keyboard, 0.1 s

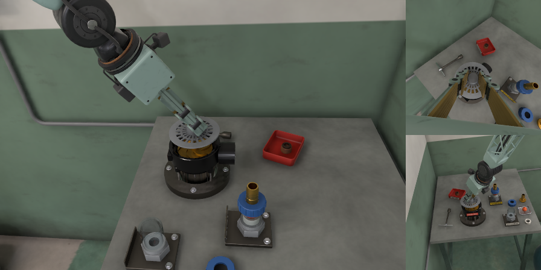R -53 451 637, 45 85 27, 51 0 -86, 34. Camera 1426, -4 61 79, 100 6 0

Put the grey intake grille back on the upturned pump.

> x9
